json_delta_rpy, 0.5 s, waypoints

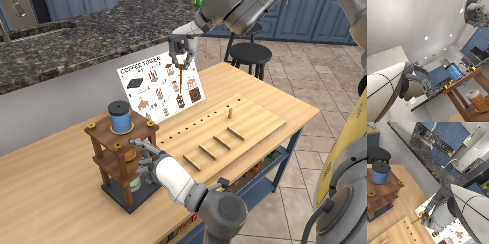R 612 -166 429, 0 0 -100, 99 17 -1, 3, tips 16 36 134, 18 63 135, 7 48 68, -11 46 60. L 496 170 329, 86 6 -50, -50 -3 -87, 0, tips 27 -85 102, 31 -118 131, 5 -44 70, -11 -40 63. Base. Camera 186 463 836, 42 -64 -65, -83 -56 2

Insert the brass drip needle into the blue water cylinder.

{"right": {"position": {"x": 35.1, "y": 168.3, "z": 104.3}, "rotation": {"roll": 0.2, "pitch": -0.4, "yaw": 19.1}, "grip": 0.00, "thumb": {"thumb_x": 1.0, "thumb_y": 11.7, "thumb_z": -3.9}, "index": {"index_x": 1.6, "index_y": -10.8, "index_z": -3.6}, "middle": {"middle_x": 0.0, "middle_y": 0.0, "middle_z": -0.1}, "ring": {"ring_x": 0.0, "ring_y": -0.4, "ring_z": 0.0}}, "left": {"position": {"x": -0.2, "y": 0.7, "z": -0.5}, "rotation": {"roll": -0.1, "pitch": 0.0, "yaw": -0.1}, "thumb": {"thumb_x": 0.3, "thumb_y": 0.0, "thumb_z": -0.2}, "index": {"index_x": -0.6, "index_y": 0.7, "index_z": 0.7}, "middle": {"middle_x": 0.1, "middle_y": 0.3, "middle_z": -1.1}, "ring": {"ring_x": 0.0, "ring_y": -0.1, "ring_z": 0.4}}, "base": {"forward": -0.1, "left": 0.1, "turn_left": 0.0}}
